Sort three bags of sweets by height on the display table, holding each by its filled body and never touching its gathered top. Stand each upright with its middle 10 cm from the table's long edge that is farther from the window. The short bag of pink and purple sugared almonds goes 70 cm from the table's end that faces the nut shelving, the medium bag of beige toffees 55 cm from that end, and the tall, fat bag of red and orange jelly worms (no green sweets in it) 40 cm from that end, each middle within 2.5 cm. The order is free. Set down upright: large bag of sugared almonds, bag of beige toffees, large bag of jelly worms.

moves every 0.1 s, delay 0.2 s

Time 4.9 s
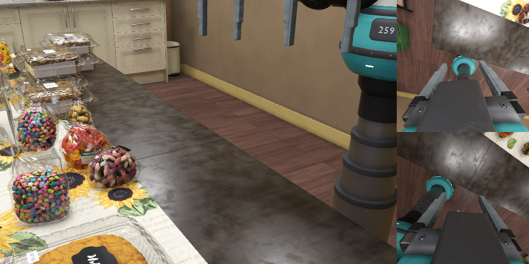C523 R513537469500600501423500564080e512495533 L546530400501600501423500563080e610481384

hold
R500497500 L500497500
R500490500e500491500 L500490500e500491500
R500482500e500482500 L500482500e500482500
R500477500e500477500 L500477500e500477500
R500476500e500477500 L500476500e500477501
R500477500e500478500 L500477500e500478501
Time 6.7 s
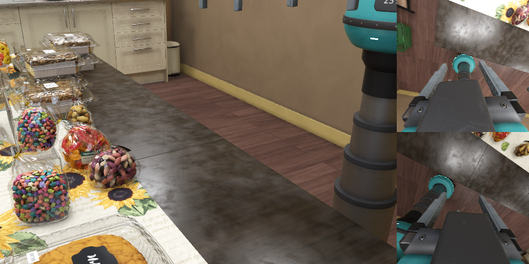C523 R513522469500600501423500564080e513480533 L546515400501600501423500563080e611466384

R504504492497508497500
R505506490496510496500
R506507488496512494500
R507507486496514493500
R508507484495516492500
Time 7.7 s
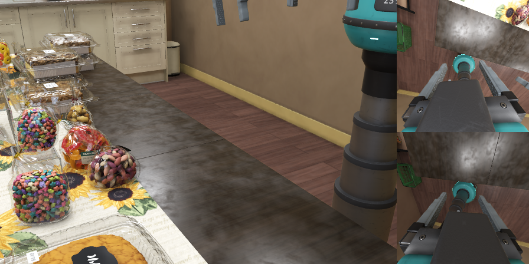C523 R520528456517597484460521589080e511482532 L546515400501600501423500563080e610466384

R510507476497529483500
R510506475498531481500
R509505474499532479500e498509500
R506505473499534477500e498512499
R504504473500535475500
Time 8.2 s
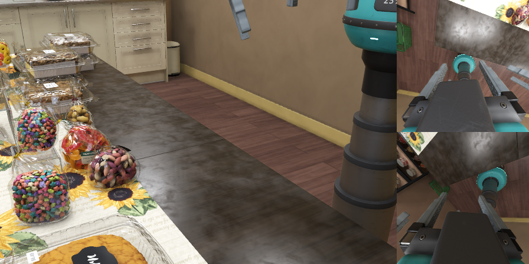C523 R526533443533588466519529594080e511484531 L546515400501600501423500563080e610466384

R501503474502536473500
R498504475503536471500
R496504475503537469500
R492504477503537468500
R488505479504537466500
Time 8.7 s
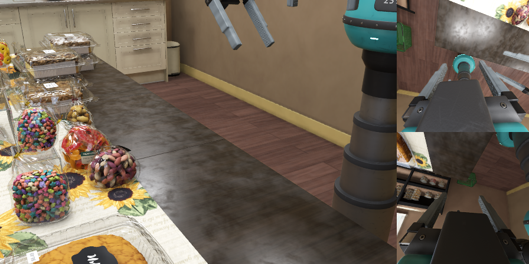C523 R528535429541571443581501559080e510488530 L546515400501600501423500563080e610466384

R484506481504538464500
R480507483503537464500e500510502
R477509486503537463500e500510502
R474511489502536462500e501509502 Le500499500
R471513493501536462500e501507501
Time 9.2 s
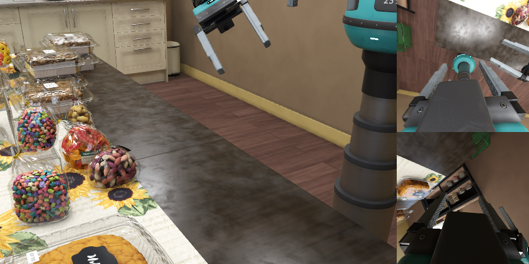C523 R520538417532552420581441494080e509492530 L546515400501600501422500563080e610466384

R469516498501536463500e502506502
R468517502499535463500
R467518506497534464500
R465520510496533465500
R465522514495533467500
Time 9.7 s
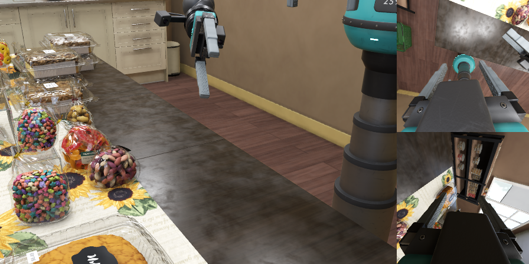C523 R505546414505540408505408460080e510496531 L546515400501600501423500563080e611466384

R467523518494532469500
R469521522492532471500
R470521525491531473500
R472521527490529475500
R475521528490528478500
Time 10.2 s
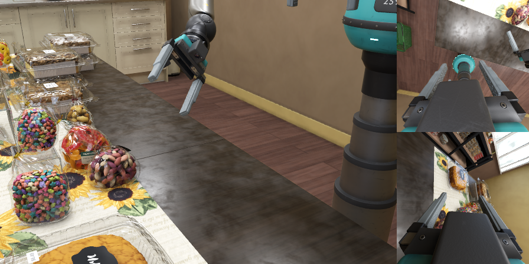C523 R486557423471538412433426490080e511500533 L546515400501600501423500563080e610466384

R477519530490527480500
R480518530489525482500
R482516530489524485500
R484515530490522487500
R487513529491520489500
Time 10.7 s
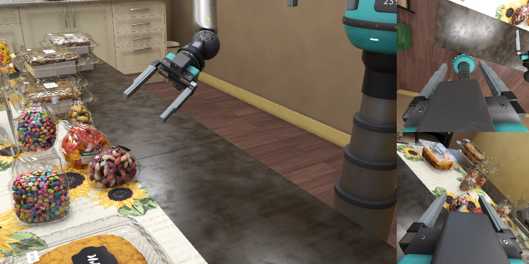C523 R473568439444540427418462542080e512502535 L546515400501600501423500563080e610466384

R489511527491518491500
R491509525492516493500
R492508523493515494500
R493507520493513496500
R495505516494510497500
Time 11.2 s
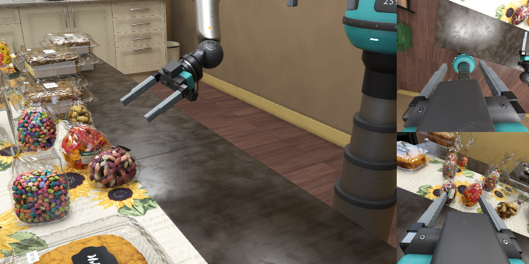C523 R466575454428541444434487574080e513503536 L546515400501600501423500563080e610466384

R496504513496508497500
R497503510497506498500
R498502507498504499500
hold
hold
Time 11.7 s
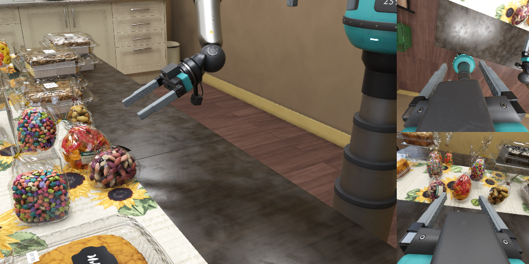C523 R463578462421541454449499586080e513504536 L546515400501600501423500563080e610466384

hold
R497501497500501500500
R493503493500503500500
R487506486499506501500
R481509481499509501500e487513468
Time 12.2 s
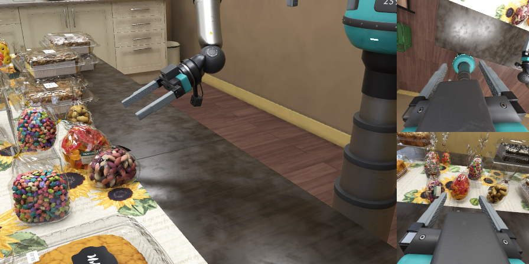C523 R462578463420541456451500587080e513504535 L546515400501600501423500563080e610466384

R475511477500512501500
R470512475500513501500
R469512481499510501500
R470510489499507501500
R474508493500504501500
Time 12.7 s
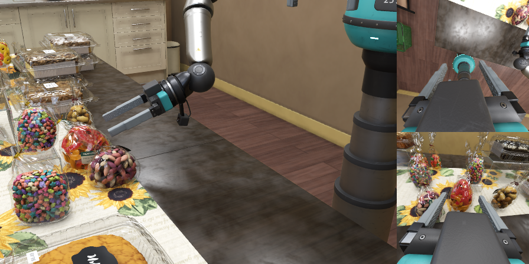C523 R449584451412539471469500595080e507512518 L546515400501600501423500563080e611466384

R478508494
R480508495
R482509496
R486508496
R490505497e500502490
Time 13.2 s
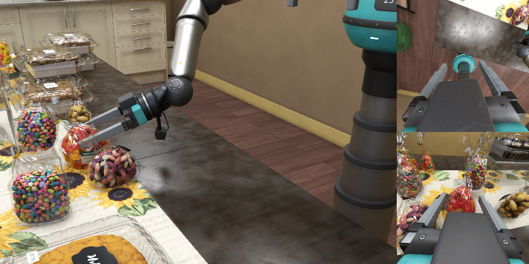C523 R436589447410537476474500596080e506518507 L546515400501600501423500563080e611466383

R495502498
hold
hold
R500500501
hold
hold
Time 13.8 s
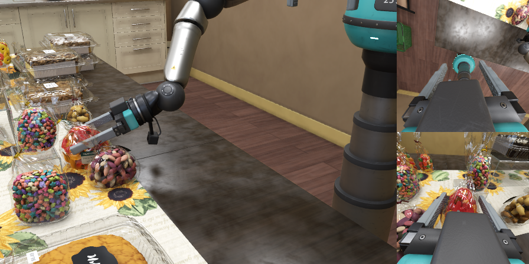C523 R432591446411538476474500596080e507519502 L546515400501600501423500563080e611466383

R500500500500500500495
hold
R500500500500500500495
R500500500500500500495
hold
R500500500500500500495
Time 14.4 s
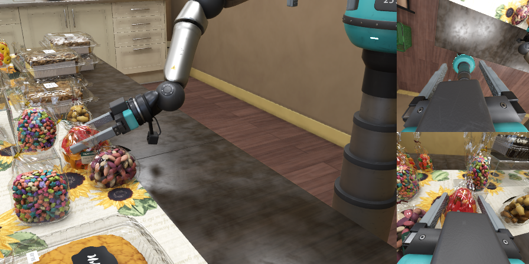C523 R432591446411538476474500596071e507519503 L546515400501600501423500563080e611466384

hold
R500500500500500500495
hold
R500500500500500500495
hold
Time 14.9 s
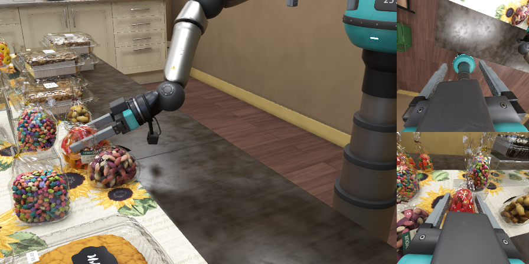C523 R432591446411538475474500596062e507519503 L546515400501600501423500563080e611466384

R500500500500500500495
hold
R500500500500500500495
hold
R500500500500500500496
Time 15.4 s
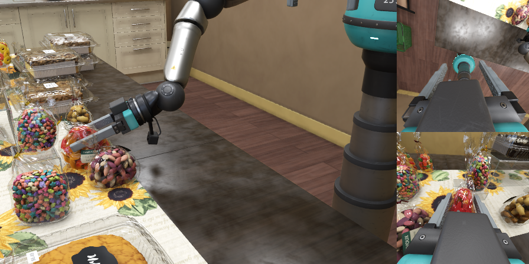C523 R432591446411538475474500596051e507519503 L546515400501600501423500563080e611466384

hold
hold
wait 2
R502495502500500501497
R505490505
R511483510
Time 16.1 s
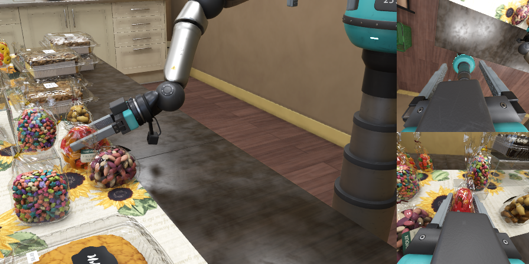C523 R432591446411538475474500596048e507519503 L546515400501600501423500563080e611466384

R519478515500499500497
R529480520500496500500
R537485522500493500500
R544491516500489500500
R547495505500486500497
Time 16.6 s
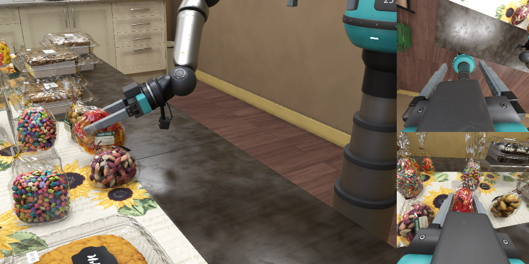C523 R441583453411537473471500596045e506513515 L546515400501600501423500563080e611466384

R549499493500484500500
R550501486500483500500
R551502483500482500500e502498505
R551501483500482501500
R550500483500482501500
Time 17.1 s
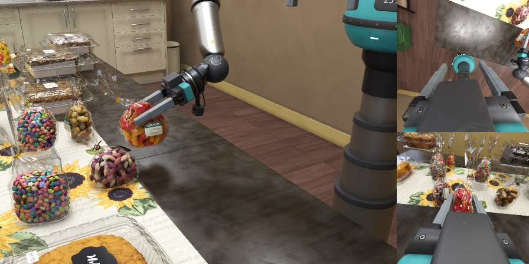C523 R466580454421538451447500585044e510508529 L546515400501600501423500563080e610466384

R551502484501482500500
R551501483500482500500
R552501483500482500500
R549501485500483500500
R544503487500484500500
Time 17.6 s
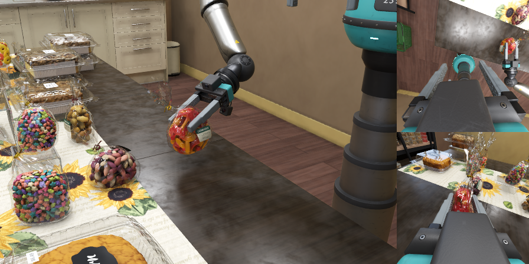C523 R495581445442537428422499563044e511509531 L546515400501600501423500563080e610466384

R533509490500488499500e497507490
R521513493500493500500
R510513496500497500500
R504512500
R500506501500499500500
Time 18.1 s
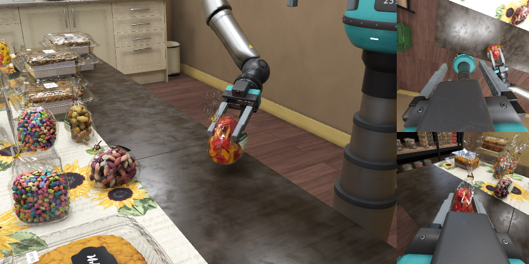C523 R515584439461537416409499542044e510513527 L546515400501600501423500563080e610466384

R500501500
hold
R500500500
hold
hold
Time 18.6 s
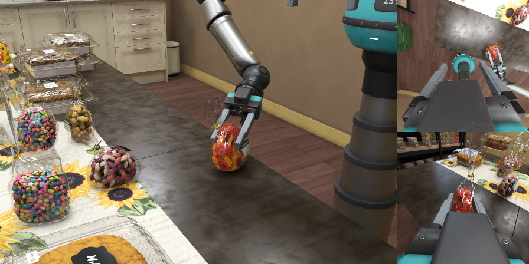C523 R516587438462537415408500540044e510515525 L546515400501600501423500563080e611466384

hold
hold
hold
R500499500
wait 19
R500499500500500500497
hold
hold
R500504500
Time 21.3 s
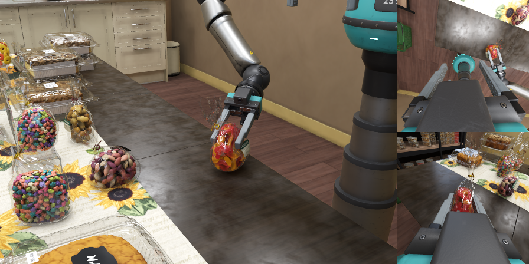C523 R516588438462537415409500540043e510515525 L546515400501600501423500563080e610466384

R500508500500501500500
R500509499
R500508499
R500505500
hold
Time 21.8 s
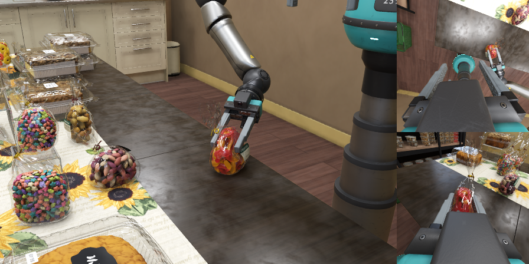C523 R516590438462537415409500541043e510517523 L546515400501600501423500563080e610466384

R501502501501500500497
hold
R500501500
hold
hold
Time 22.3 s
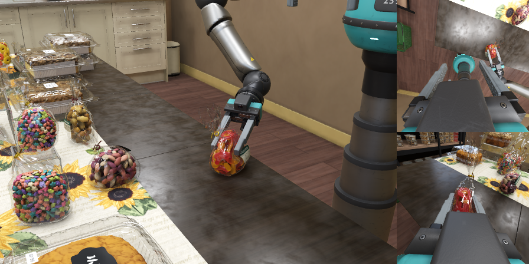C523 R516592438462538416409499541041e510518523 L546515400501600501423500563080e610466384

R500501500500500500539
hold
hold
hold
hold
hold
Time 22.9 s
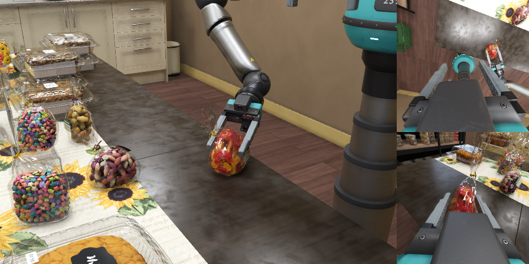C523 R516592438462538416409499541065e510518523 L546515400501600501423500563080e610466384

hold
hold
R502497504
R504493510
R508488518499500499500
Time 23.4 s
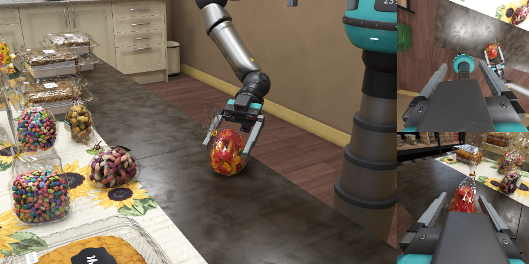C523 R516592438462538416409499541080e510518523 L546515400501600501423500563080e610466384

R512483525
R513479530
R510476529
R498475520500501500500
R485476509501503499500
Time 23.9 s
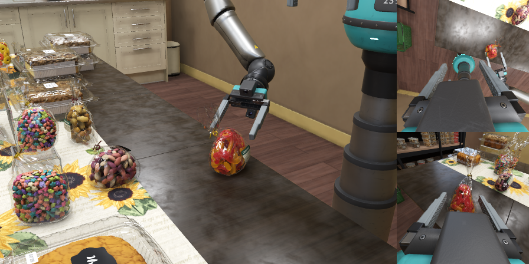C523 R521584449462538416409501541080e513511533 L546515400501600501423500563080e610466384

R471475500502506499500
R462473495503507499500
R458472493503507498500
R457474493503508498500
R460482490503511498500
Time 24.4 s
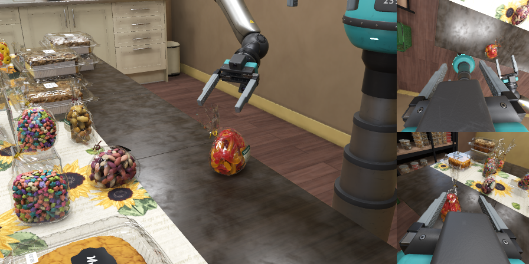C523 R510570453456541420412500548080e519498545 L546515400501600501423500563080e610466384

R463493487504513497500
R468508488504512496500
R473521490504511496500
R474533493503510497500
R474540494503510497500
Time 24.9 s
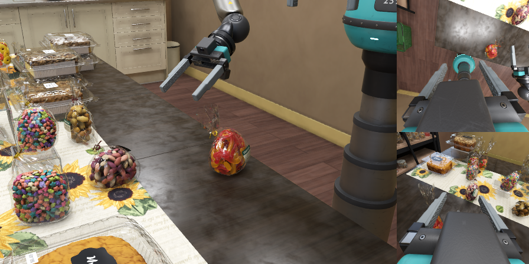C523 R490564447444548432423501564080e518497543 L546515400501600501423500563080e610466384

R477539495503509497500
R481533496503508498500
R487523498502505499500
R492514499501503499500
R496506499
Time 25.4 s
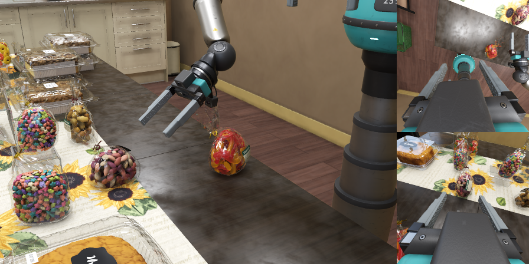C523 R477583444436555446435501576080e510508529 L546515400501600501423500563080e611466384

hold
hold
hold
hold
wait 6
R497501497500501500500
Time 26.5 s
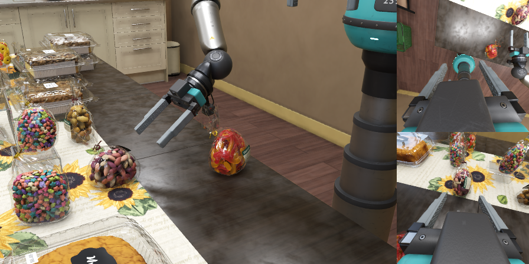C523 R474587443436556448437500578080e509510526 L546515400501600501423500563080e610466384

R492503493500502501500
R485506486499503501500
R480508482499504501500
R477509479499504502500
R476510479499504502500e496511472
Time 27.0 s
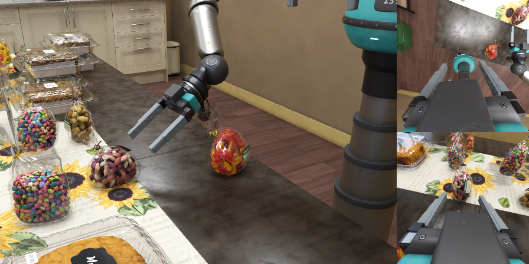C523 R470589439433555450440500580080e508512523 L546515400501600501423500563080e610466384

R480511483
R483510486
R485512489
R486512490
R489510492
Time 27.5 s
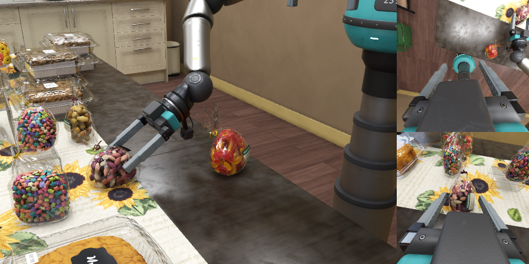C523 R458595430430553452444500583080e507518510 L546515400501600501423500563080e611466384

R492507495
R496503498
R499501499
hold
hold
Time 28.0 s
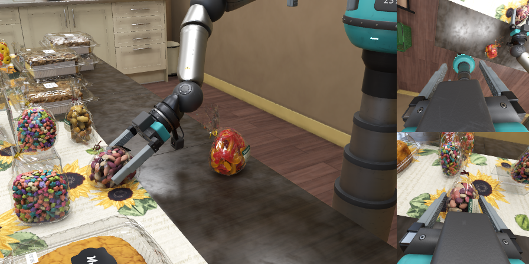C523 R454599427430553452444500583080e508522504 L546515400501600501423500563080e611466384

R500500500500501500495
hold
R500499500500500500495
hold
R500500500500500500495
hold
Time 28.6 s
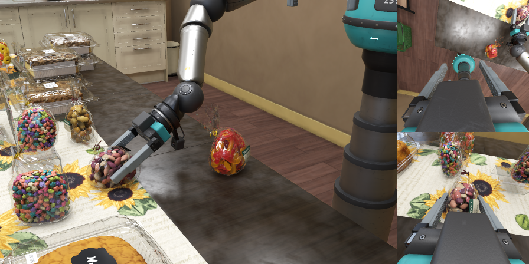C523 R454599427430553453444500583071e508522504 L546515400501600501423500563080e611466384

R500500500500500500495
hold
R500500500500500500495
hold
R500500500500500500495
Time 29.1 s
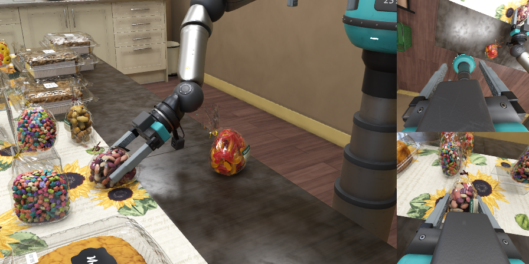C523 R454599427430553453444500583058e508522504 L546515400501600501423500563080e610466384

hold
R500500500500500500495
hold
R500500500500500500495
hold
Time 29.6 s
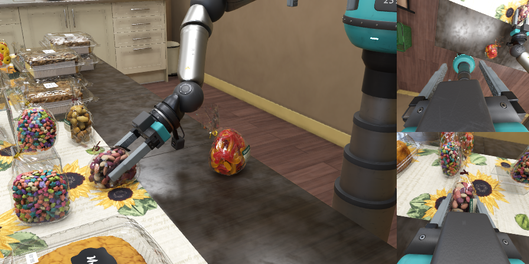C523 R454599427430553453444500583050e508522504 L546515400501600501423500563080e610466384

R500500500500500500495
hold
R500500500500500500497
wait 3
R502496501500499501500
R505490504
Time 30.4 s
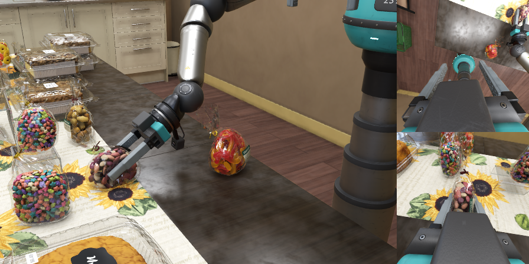C523 R454599427430553453444500583042e508522504 L546515400501600501423500563080e611466384

R509483512500501500500
R513479522499504500500
R516484535499508500500e500485527
R516491547500513500500
R515495552500515500500
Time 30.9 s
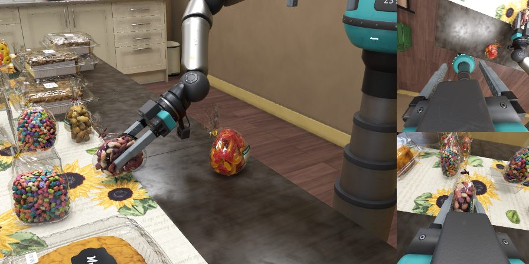C523 R458592432429553454446500584042e507518511 L546515400501600501423500563080e610466384

R515498553500515500500
R514499553500515501500
R514500553500515500500
R515500553500515500500
R515500554500516500500
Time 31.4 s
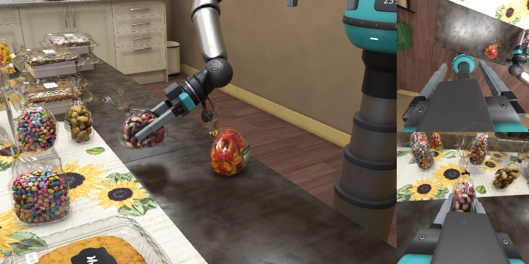C523 R466590459419553474470500595042e510513525 L546515400501600501423500563080e610466384

R516500554500515500500
R516499553500515500500
R515499551500515500500
R514501547500514500500
R511507538500511501500
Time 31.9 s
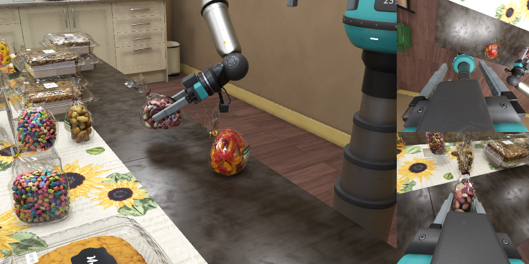C523 R475589489415553498498500600042e513509535 L546515400501600501423500563080e610466384

R508513526500507501500
R504515513500504500500
R501512504e497507492
R501507500
hold
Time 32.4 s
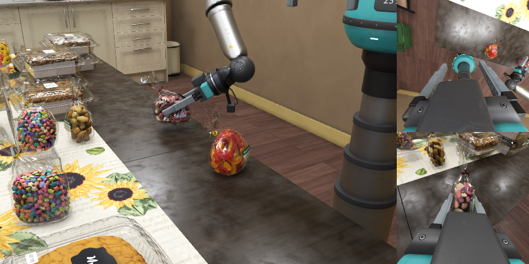C523 R480594507416552513516501599042e515509537 L546515400501600501423500563080e610466384

R501500500501500500497
hold
hold
hold
hold
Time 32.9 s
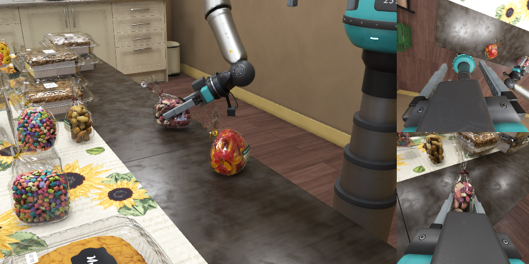C523 R480596507416553514516500599041e514510535 L546515400501600501423500563080e610466384

R500503500
R500507499
R500509499499499499500
R500508500
R501505500500500500500
hold
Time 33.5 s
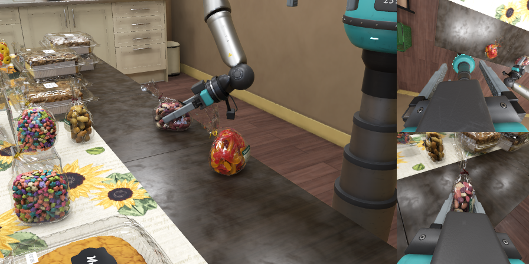C523 R480599506416553513515501599041e514512534 L546515400501600501423500563080e611466384

hold
hold
hold
R500502500500500499539
hold
hold
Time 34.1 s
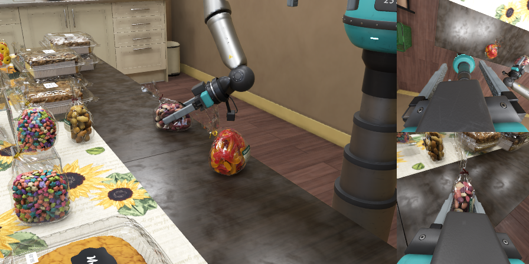C523 R480599506416553513515500599041e514513534 L546515400501600501423500563080e611466384

hold
hold
hold
hold
hold
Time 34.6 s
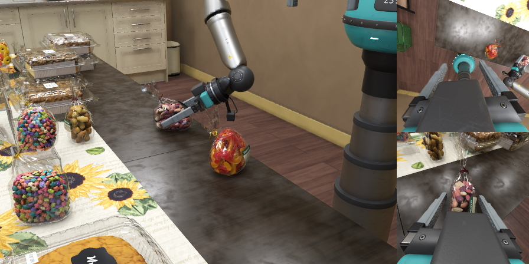C523 R480600506416553513515500599080e514513534 L546515400501600501423500563080e610466384

hold
hold
R504497500
R510493499
R518487498
R525481496
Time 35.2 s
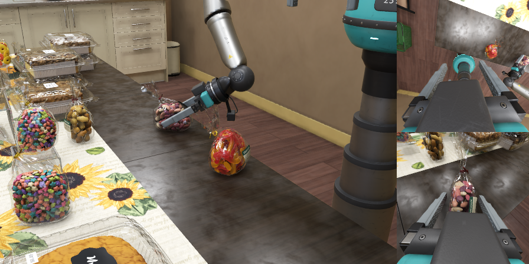C523 R480599506416553513515500599080e514512534 L546515400501600501423500563080e610466384

R529476495500501501500
R527473494
R512472493501501500500
R496471491500502499500
R482469489500502499500
